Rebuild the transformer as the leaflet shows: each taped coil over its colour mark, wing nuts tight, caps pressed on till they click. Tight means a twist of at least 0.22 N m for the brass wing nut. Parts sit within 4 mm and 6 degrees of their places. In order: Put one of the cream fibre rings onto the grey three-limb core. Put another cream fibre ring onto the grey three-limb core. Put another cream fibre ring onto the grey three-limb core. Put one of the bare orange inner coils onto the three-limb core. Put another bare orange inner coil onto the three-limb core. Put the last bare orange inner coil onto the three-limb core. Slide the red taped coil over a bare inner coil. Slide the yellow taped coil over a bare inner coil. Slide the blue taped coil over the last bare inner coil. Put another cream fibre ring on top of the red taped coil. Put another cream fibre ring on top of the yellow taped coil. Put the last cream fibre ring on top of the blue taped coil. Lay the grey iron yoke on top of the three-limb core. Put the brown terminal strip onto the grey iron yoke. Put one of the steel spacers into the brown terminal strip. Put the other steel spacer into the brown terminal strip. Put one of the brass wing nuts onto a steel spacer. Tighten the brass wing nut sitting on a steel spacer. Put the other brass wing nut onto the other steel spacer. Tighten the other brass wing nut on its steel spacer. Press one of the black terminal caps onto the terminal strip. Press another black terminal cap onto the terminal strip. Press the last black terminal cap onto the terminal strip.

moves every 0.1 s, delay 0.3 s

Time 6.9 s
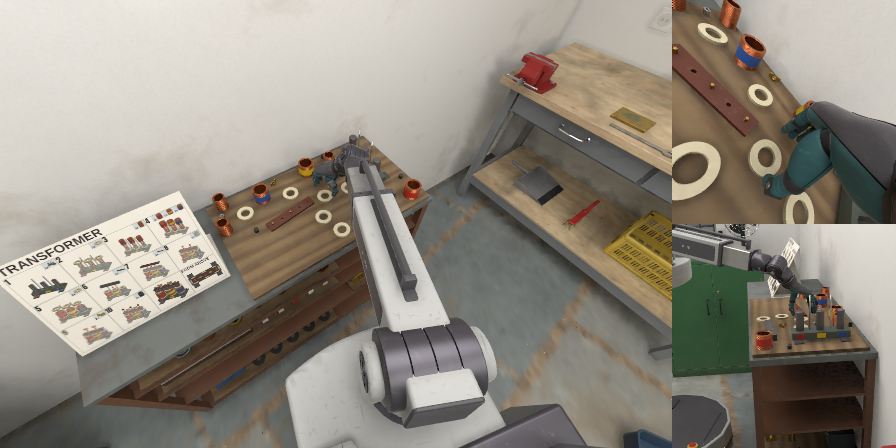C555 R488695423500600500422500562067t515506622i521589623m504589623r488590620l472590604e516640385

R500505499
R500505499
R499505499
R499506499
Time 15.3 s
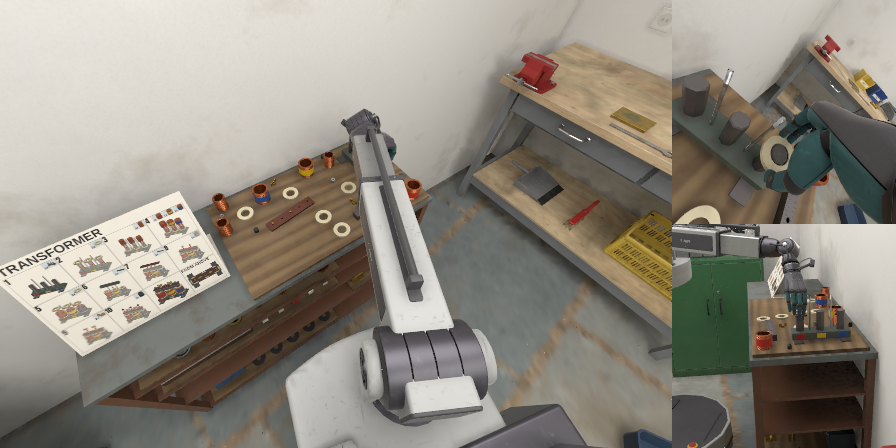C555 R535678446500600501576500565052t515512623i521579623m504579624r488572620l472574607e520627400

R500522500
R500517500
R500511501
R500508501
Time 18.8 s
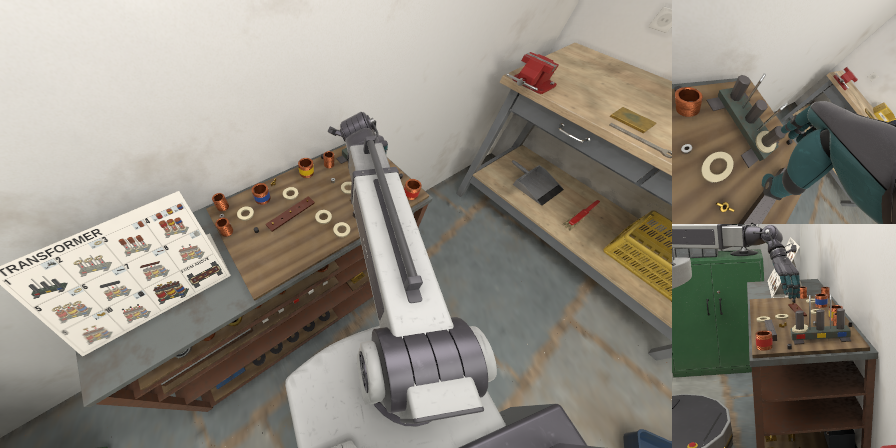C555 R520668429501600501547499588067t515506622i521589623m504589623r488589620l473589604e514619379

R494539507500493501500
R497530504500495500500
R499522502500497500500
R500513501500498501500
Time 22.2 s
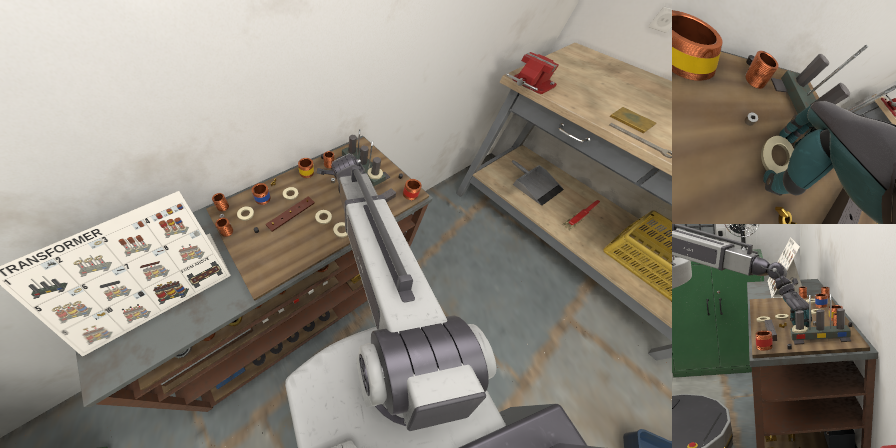C555 R509701433500600499525501597053t515511622i520579623m504580622r488575620l472576607e512645383

hold
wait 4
R500493501
R500483501
R501471502500503500500
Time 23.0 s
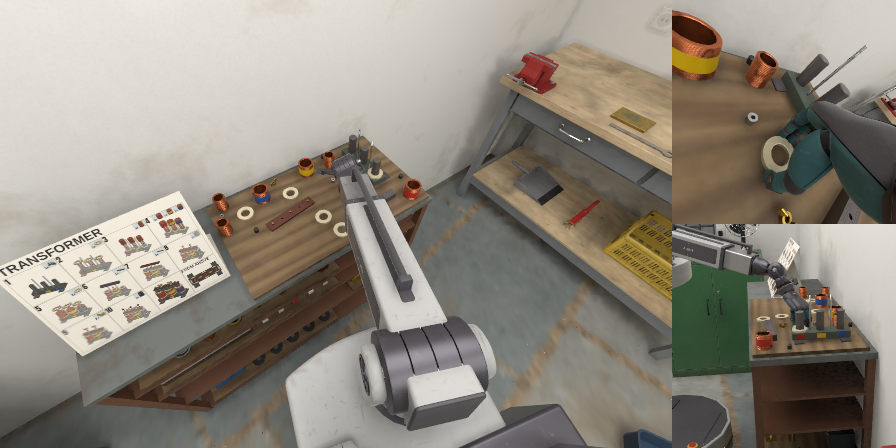C555 R509701433500600499525501597052t516512622i521578623m504579623r488573619l472574608e512645383

R502462503500506500500
R503453507500508500500
R505447511500509500500
R509447517500511500500
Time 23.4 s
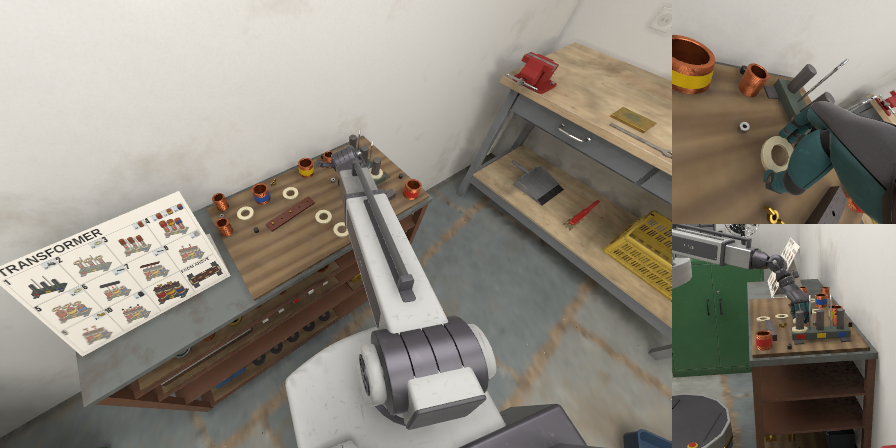C555 R510689434500600500529501596052t516511622i521578623m504579623r488573619l472574608e511635383

R513450524500513500500
R517457533500514499500
R521465539500517499500
R523479542500520500500
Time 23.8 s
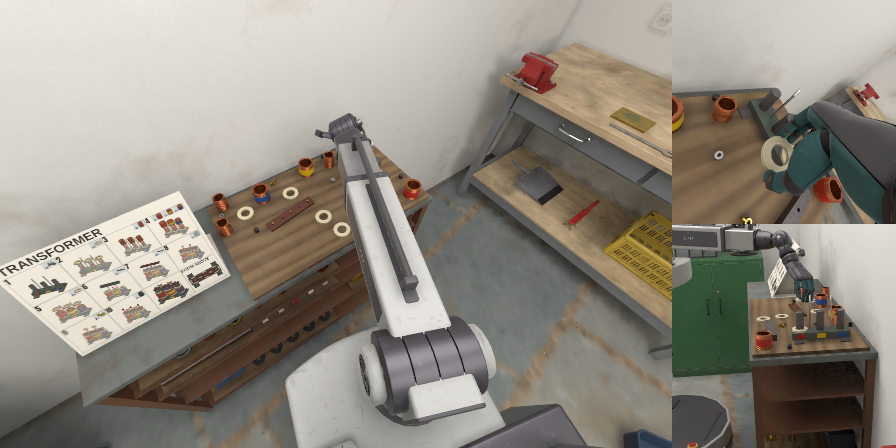C555 R513666441499600500545501589052t516511622i521578623m504579623r488573619l472574608e510615391

R521494540500521500500
R514512527500518499500
R507525512500512499500
R502530503
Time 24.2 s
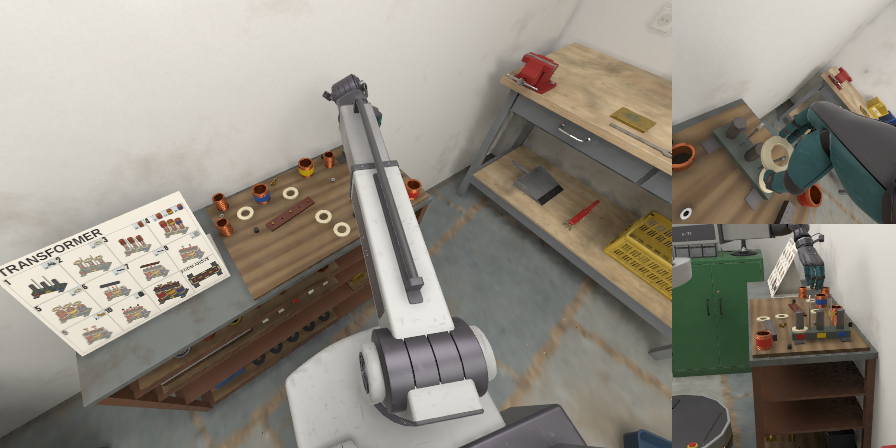C555 R522656458499600499569501573052t516511622i521578623m504579623r488573619l472574608e511607412

R500530501501501500500
R500524500
R500517500
R500508500
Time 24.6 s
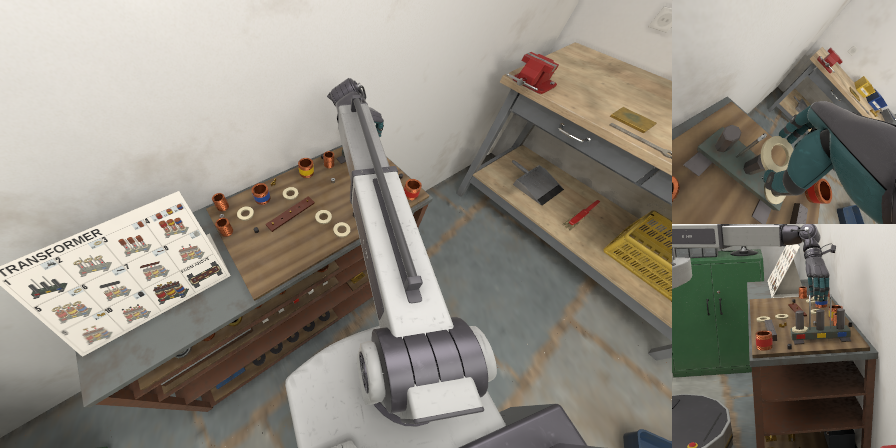C555 R524668462500600500576500564052t516511622i521578623m504579623r488573619l472574608e510617417

hold
hold
hold
hold
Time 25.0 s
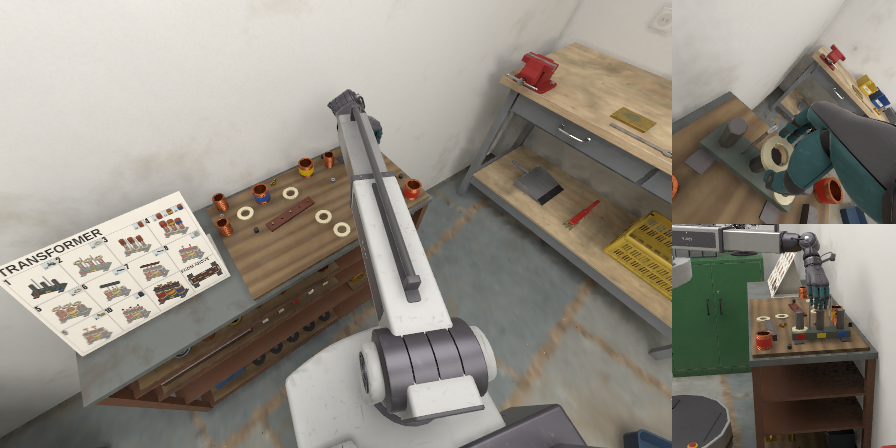C555 R524673461500600500576500565052t516511622i521578623m504579623r488573619l472574608e510621416

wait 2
R501504501
R502508502
R501508502
R500508501
R500512500
R501515500
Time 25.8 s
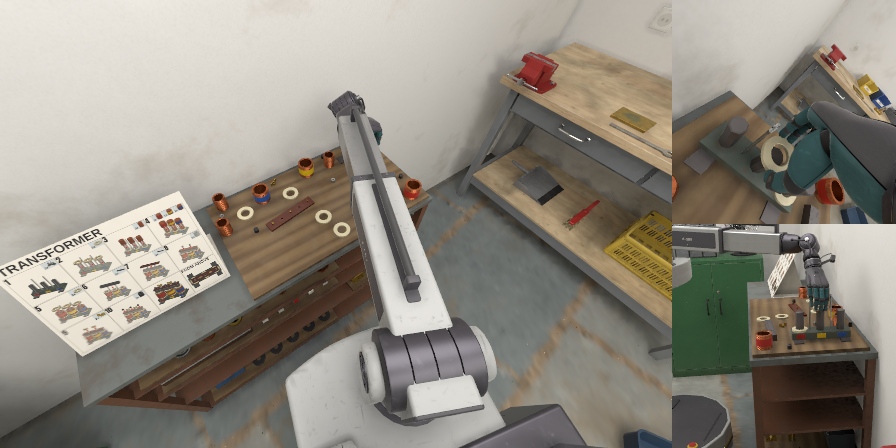C555 R524675462500600500576500565052t516511622i521578623m504579623r488573619l472574608e510623417

R501513500
R500509501
R500505501
hold
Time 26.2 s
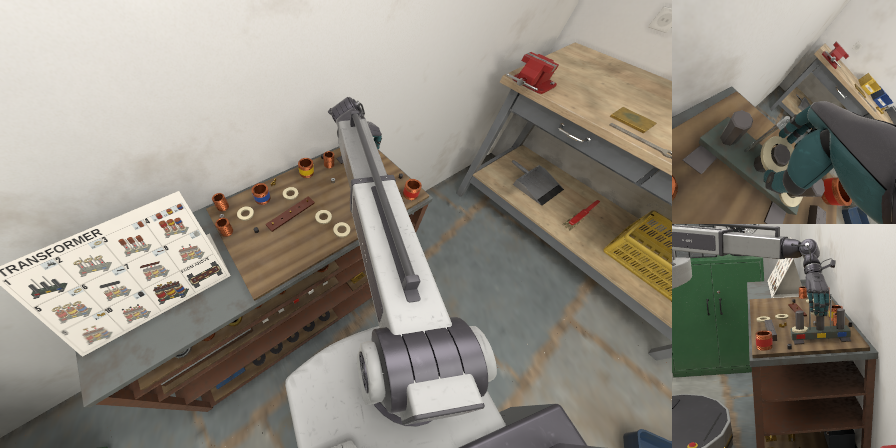C555 R524680462500600500576500565052t516511622i521578623m504579623r488573619l472574608e511628417

R500500500
hold
hold
Rt500501500i500499500m500499500
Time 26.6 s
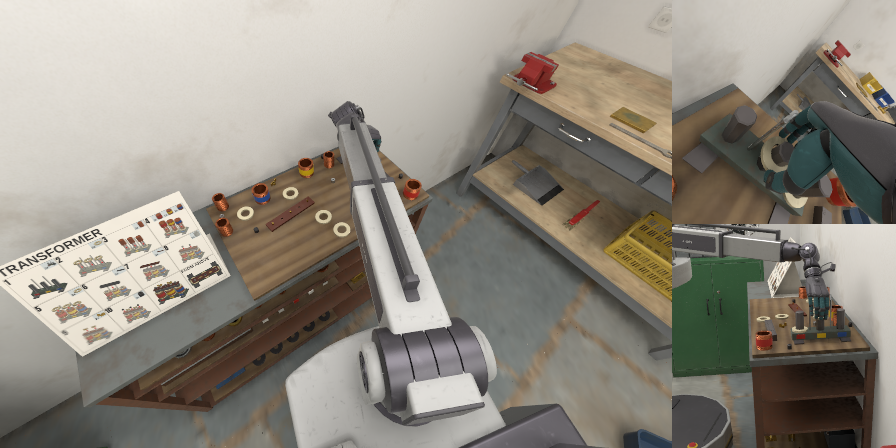C555 R524682462500600500576500565052t516511622i521578623m504579623r488573619l472574608e511629417

R500499500t500499500i500501500m500501500
Rr500501500l500501500
R500497500t500499500i500501500m500501500r500502500l500502500
R500488500t500498500i500503500m500503500r500503500l500503500
R498476500t500496500i500507500m500507500r500510500l500508498
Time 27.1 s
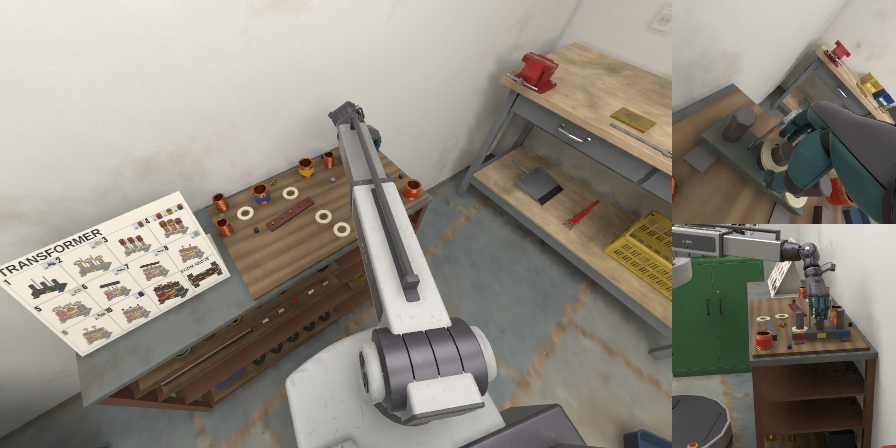C555 R524682462500600500576500565053t516511623i521579623m504579623r488573619l472574608e510629417

R492464496t500495500i500509500m500508500r500514500l500513497
R485458490
R475461479t499499500l500507498
R466470469l500503499
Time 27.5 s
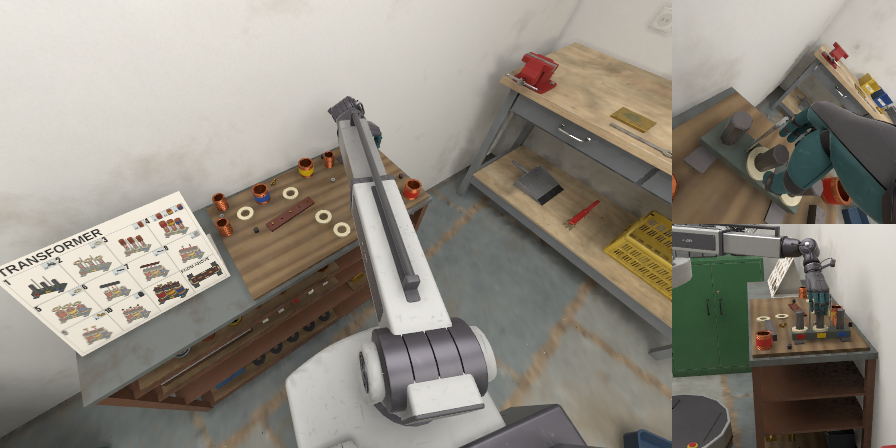C555 R523674461500600500576500565061t516508623i521583623m504584623r488579619l472580607e509620416

R464484459499499500500
R465497453499499500500
R469507450
R472514449
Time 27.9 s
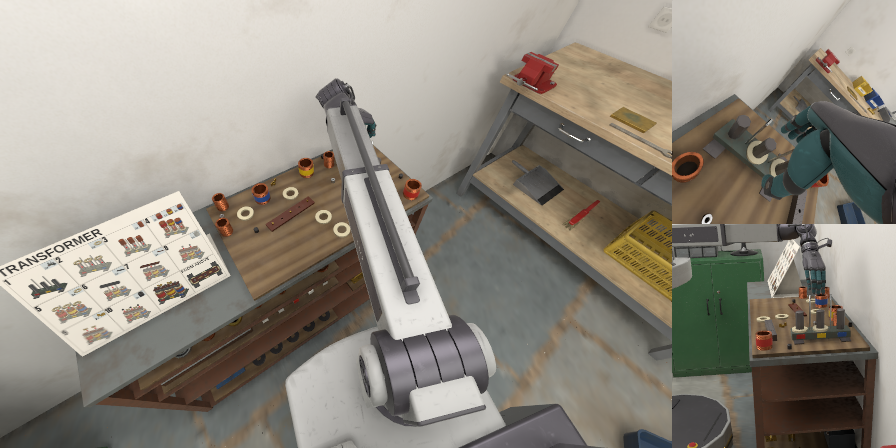C555 R512659450500600500576500565067t515506623i521589623m504588623r488588619l472589604e498609403

R475520449
R478526450
R480532452499499500500
R483536455
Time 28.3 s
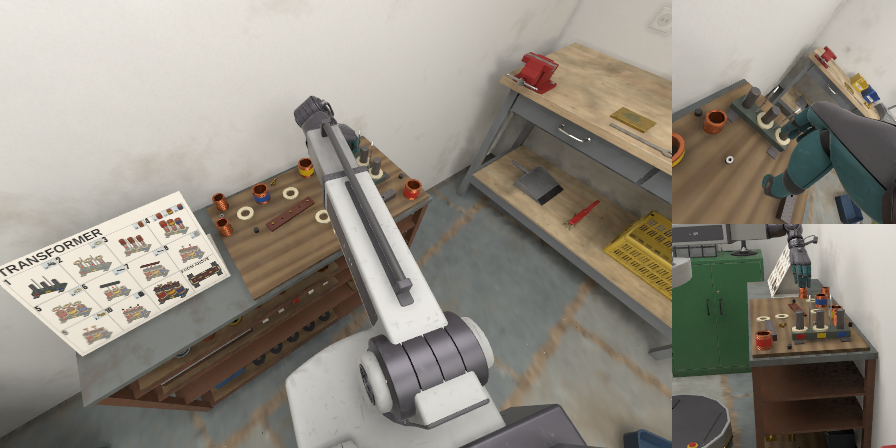C555 R499662427500600501576499565067t515506623i521589623m504588623r488588619l472589604e489614381

R487539462
R490540470
R494538479
R497533488
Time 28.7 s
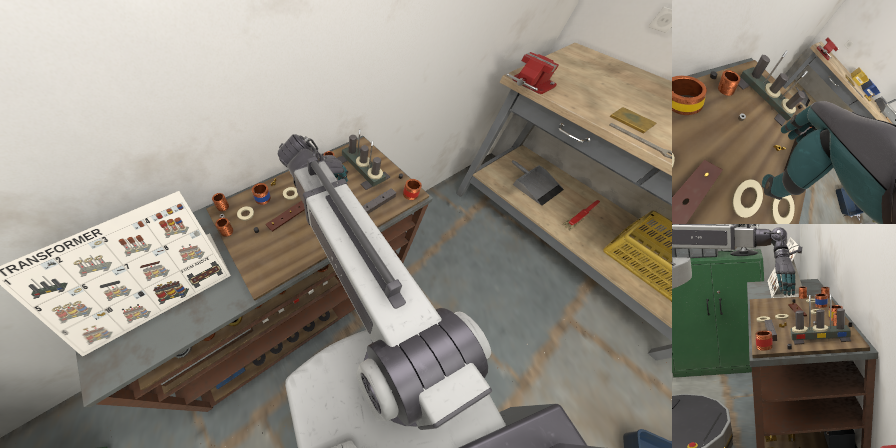C555 R491677406501600501575499566067t515506623i521589623m504588623r488588619l472589604e484626362

R498525494
R500517498
R501508500
hold
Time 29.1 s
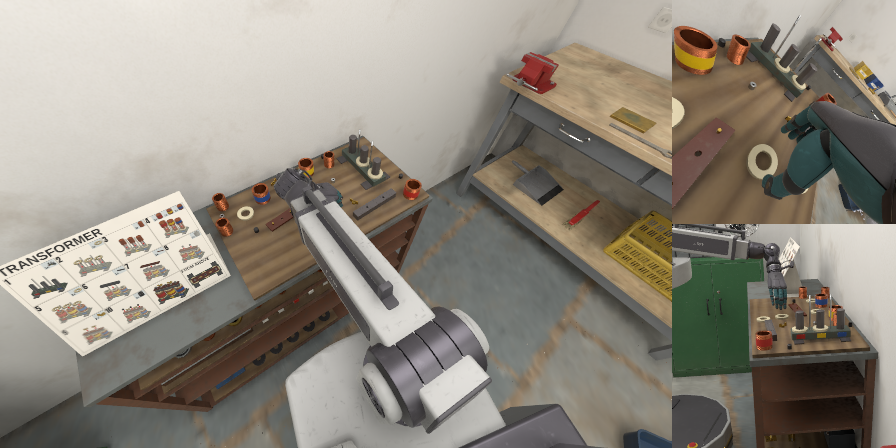C555 R488692398501600500575499566067t515506623i521589623m504588623r488588619l472589604e483638356

R500500501
hold
hold
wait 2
R500507503
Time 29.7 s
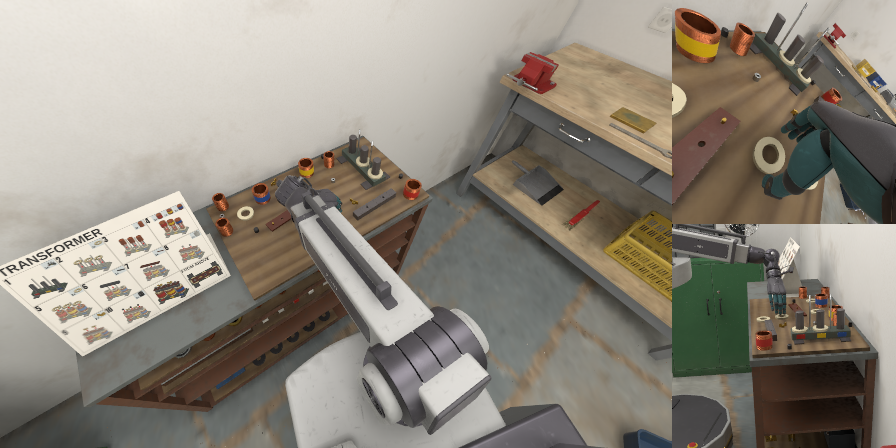C555 R488695397500600500575500566067t515506623i521589623m504588623r488588619l472589604e483639356

R500513506500499501500
R500512505
R500509502
R500507501
R500505501
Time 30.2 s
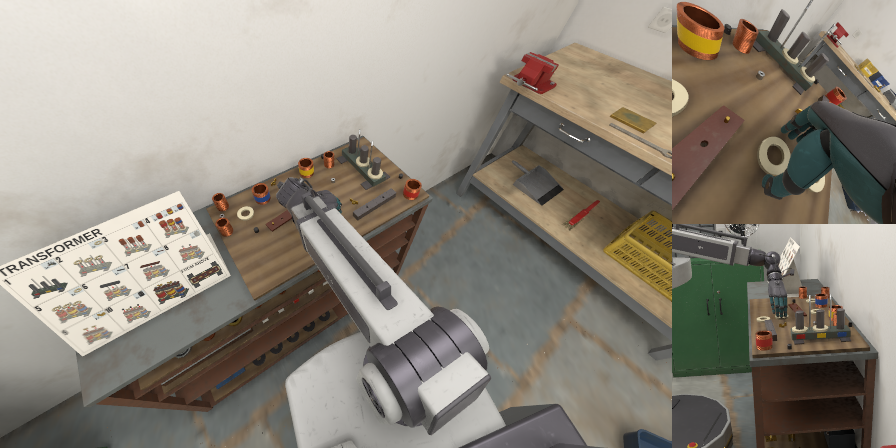C555 R488699399500600500575500567067t515506623i521589623m504588623r488588619l472589604e483643358

R501503501
Rt501501500
hold
R500502501t500501499
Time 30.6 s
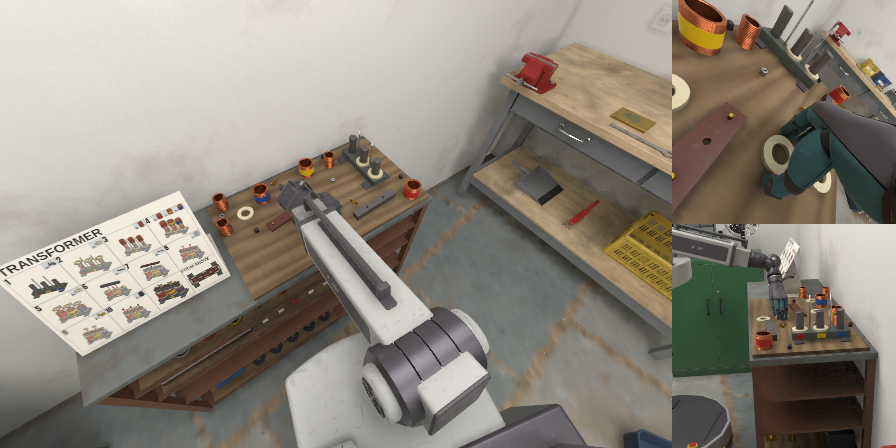C555 R488701399499600500575501567068t515506622i521589623m504588623r488588619l472589604e483644358

Rt500503500i500499500m500498500r500497500l500499500
Rt500507500i500495500m500495500r500494500l500496501
Rt500510500i500492500m500491500r500491500l500493502
Rt500512500i500490500m500489500r500494500
Rt500511500i500495500m500495500r500495500l500494502
Rt500506500i500495500m500495500r500496500l500499500
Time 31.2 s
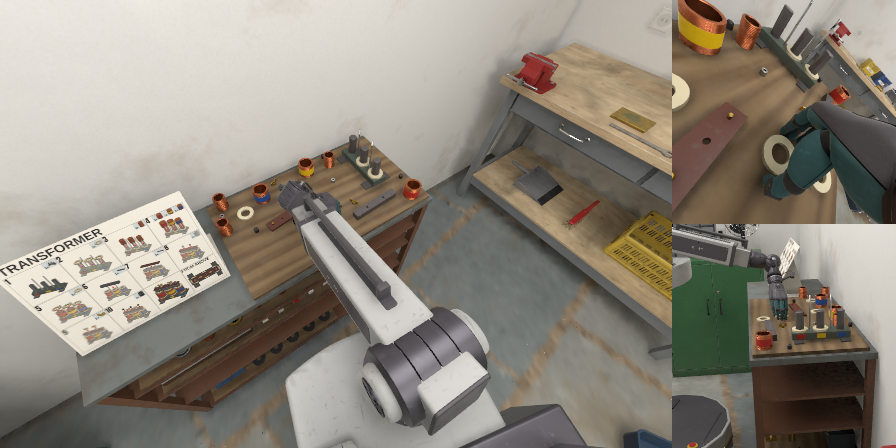C555 R488701399499600500575501567061t515508622i521584623m504585623r488583619l472586605e483644358

Rt500499500i499499500m500499500r500495500l500497501
Rl500496501
hold
Ri500499500
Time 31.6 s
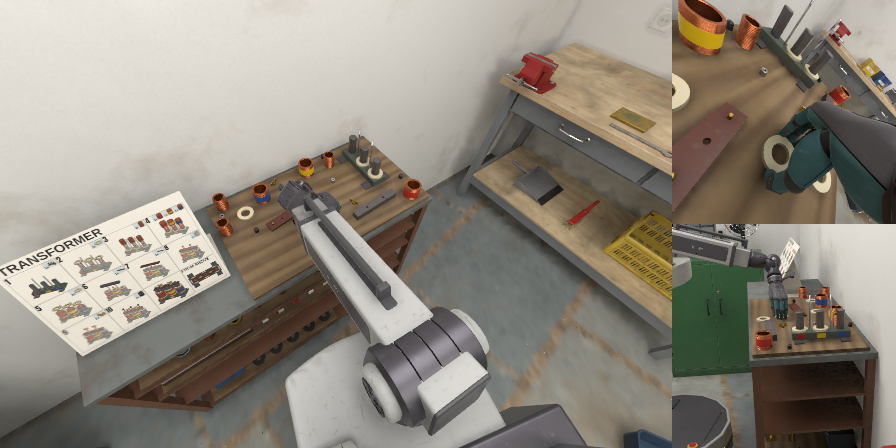C555 R488701399499600500575501567053t515512622i521580623m504580623r488577619l472581607e483644358

hold
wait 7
R500493502
R501483504
R503473511t500503500i500497500m500498500r500498500l500498500
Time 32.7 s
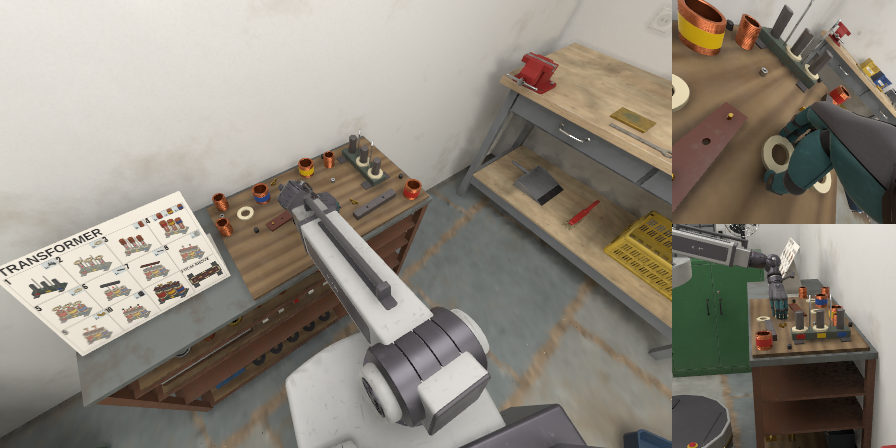C555 R488701399500600500575500567054t515511622i521580623m504580623r488575619l472577607e483644358

R504467521
R506465534500501500500r500498500l500498500
R509466545
R511470551t500503500i500496500m500496500r500503500l500503500
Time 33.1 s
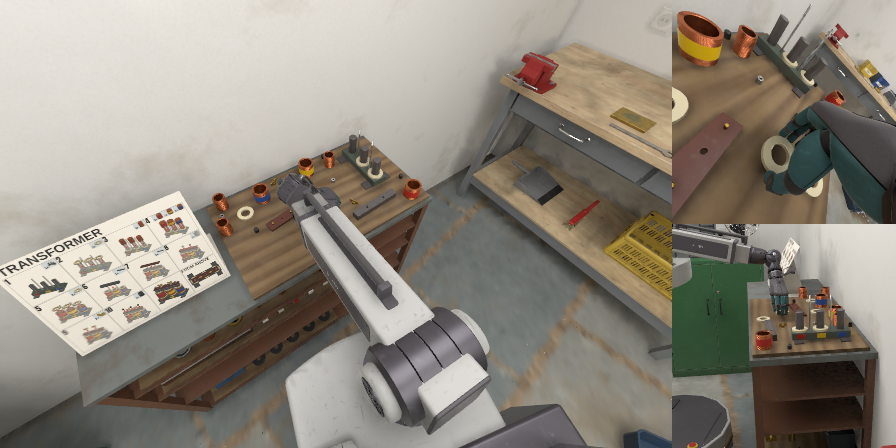C555 R489692402500600500575501567053t515511622i521579623m504580623r488574619l472576607e483635362

R512473552
R511480542t500504500i500499500m500498500
R506491521t500504500i500502500m500501500r500502500l500502500
Ri500501500m500501500r500501500l500501500
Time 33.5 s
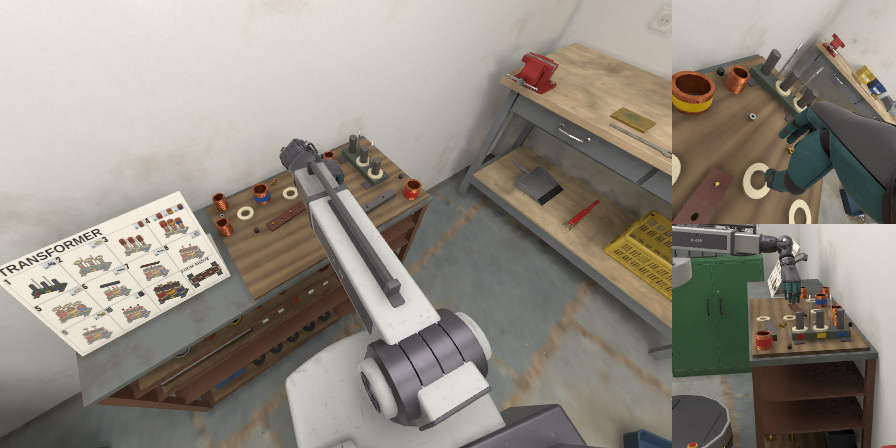C555 R493676425499600499575501566046t515515622i521575623m504576623r488575619l472577607e485624382

hold
R500500501500500500500
Rm500499500
hold
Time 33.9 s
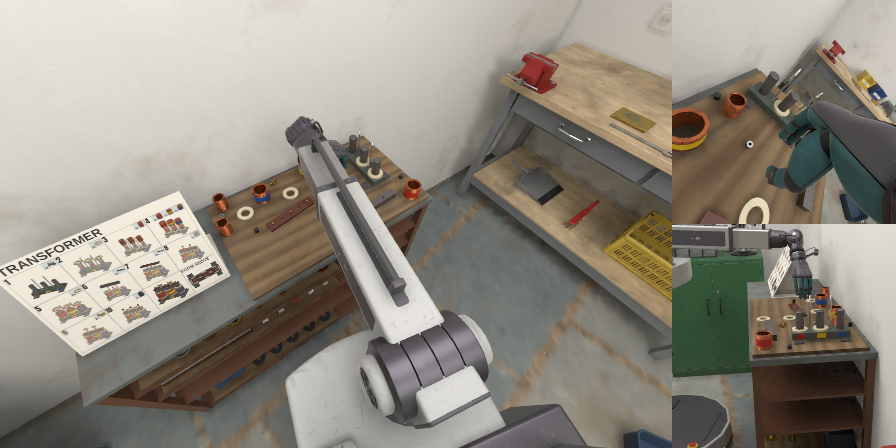C555 R494674430499600500575501566043t515518622i521576623m504577623r488577619l472579607e486622387

hold
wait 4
R499502492t500499500i500502500m500502500r500502500l500501500
R497506483500501500500t500495500i500506500m500506500r500505500l500505499
R496515476t500492500i500509500m500509500r500508500l500508498
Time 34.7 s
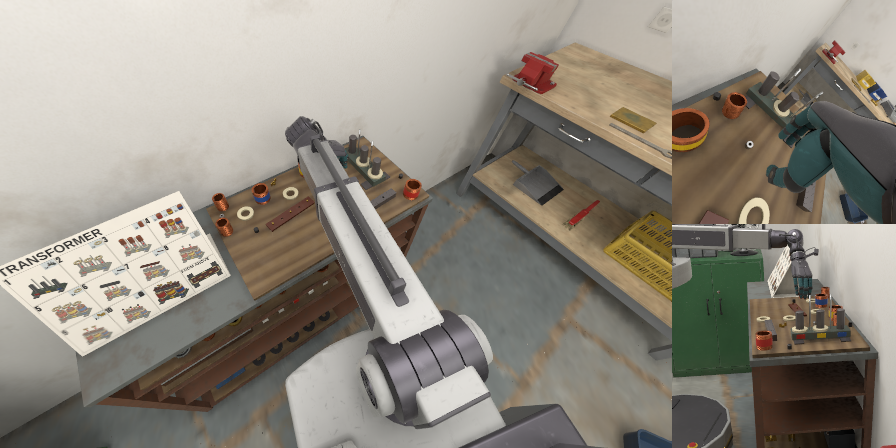C555 R494674430499600500575501566042t515518622i521576623m504576623r488577619l472579607e486622387

R495525471500501500500t500489500i500511500m500511500r500510500l501508498
R494530471r500508500l500507498
R494529474500501500500
R496526479
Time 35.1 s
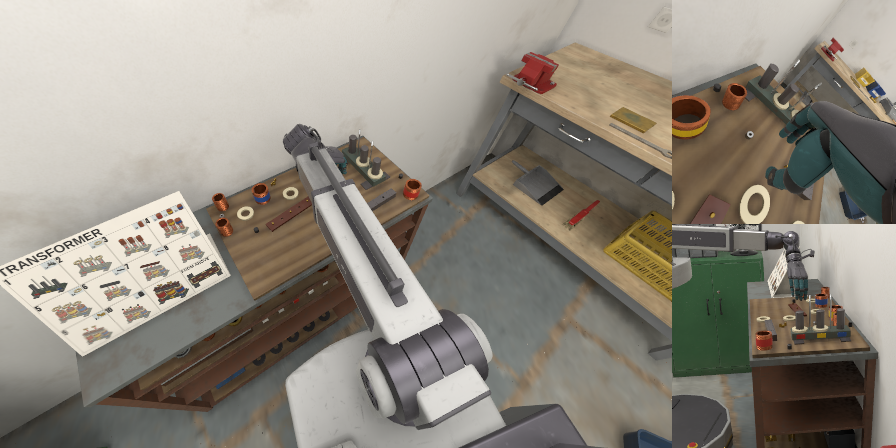C555 R492679422500600500576500565055t515513622i521583623m504583623r488583619l472584606e485627377

R497522484499501500500
R499517490
R499512495
R499507499
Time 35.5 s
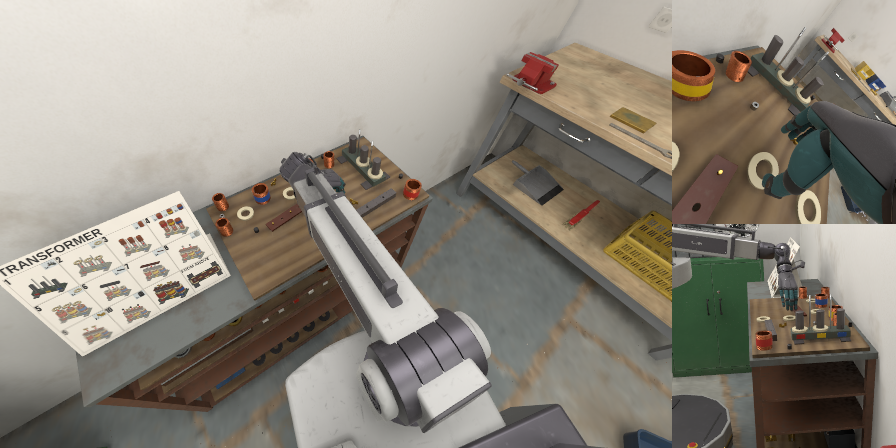C555 R490691411500600501577500564067t515507622i521589623m504589623r488589619l472590604e483637368

hold
R501500501
hold
hold
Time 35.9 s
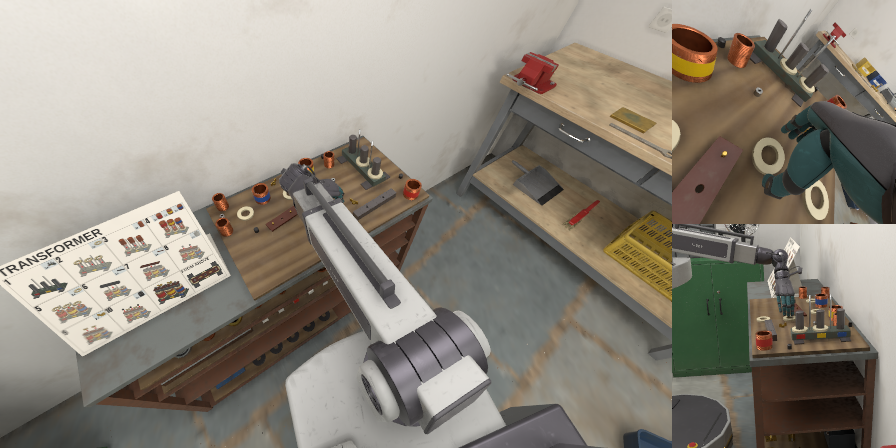C555 R490696408500600500577500564067t515506622i521589623m504589623r488589619l472590604e483640367

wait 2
R499507503
R498513505500501500500
R498512504
R500509502
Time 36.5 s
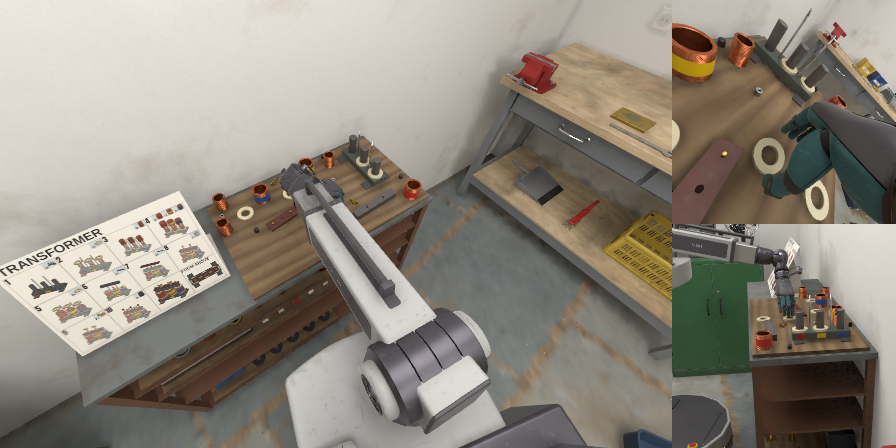C555 R490697409500600500577500564067t515506622i521589623m504589623r488589619l472590604e483641368

R500507501
R500505501
R501503501
R501502501
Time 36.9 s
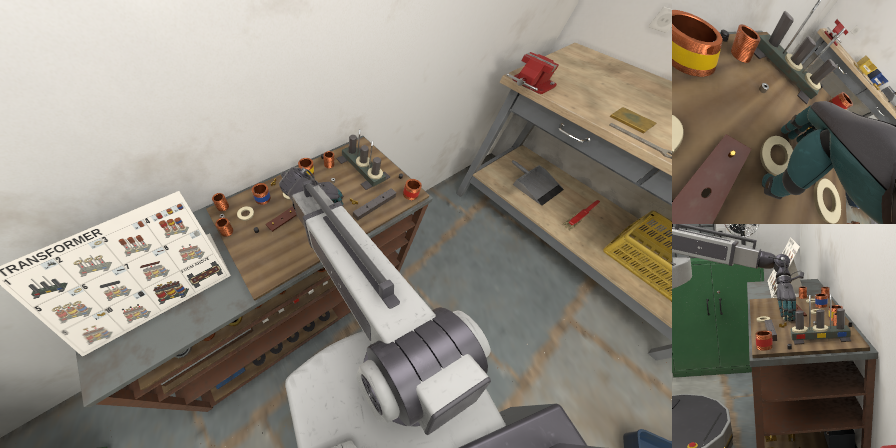C555 R489701410500600500578500563067t515506622i521589623m504589623r488589619l472590604e482644369

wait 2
Rt500505499i500497500m500497499r500496500l500497501
Rt500509500i500493500m500493500r500492500l500494502
Rt500512500i500491500m500490500r500489500l500491502
Rt500508500i500499500m500497500r500495500l500495501
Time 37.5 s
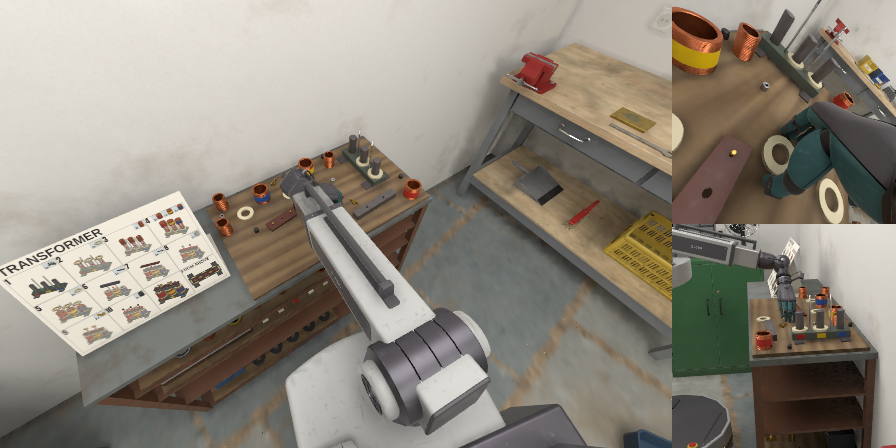C555 R489701410499600500578501563067t515506622i521589623m504589623r488589619l472590604e482645369

Rt500502500i500501500m500501500r500497500l500496501
Rt500501500i500501500m500502500r500498500
Ri500499500
Rt500502500i500498500m500499500r500498500l501498500
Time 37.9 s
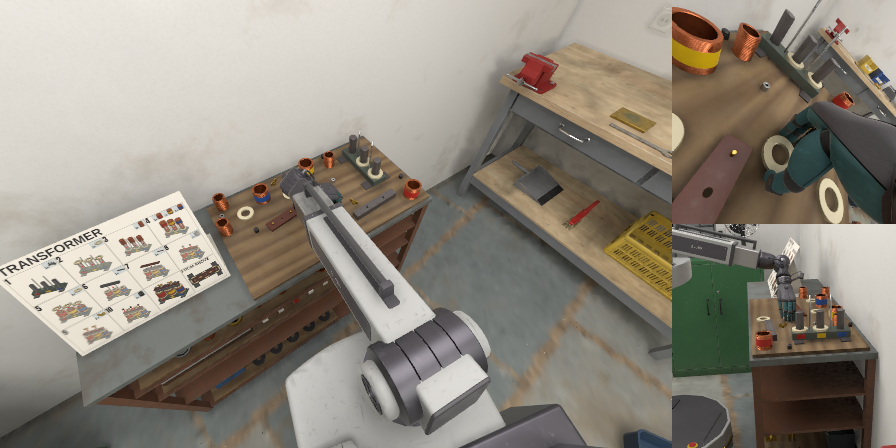C555 R489701410499600500578501563054t515512622i521582623m504582623r488580619l472581606e482645369

Rt500503500i500497500m500498500
Rr500499500
Rm500498500
Rt500503500i500498500r500498500l500498501
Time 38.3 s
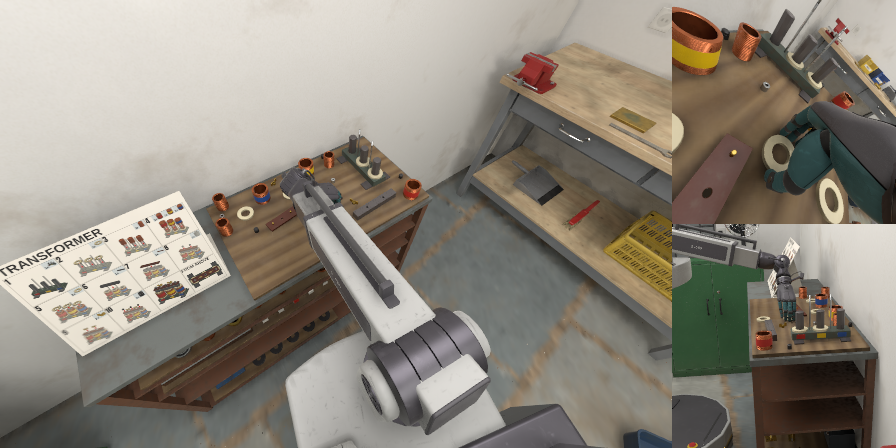C555 R489701410499600500578501563054t515513622i521581623m504582623r488577619l473579607e482645369

Rm500498500
Rt500504500i500498500r500498500
Rt500504499l500499500
Ri500498500r500499500l500499500
hold
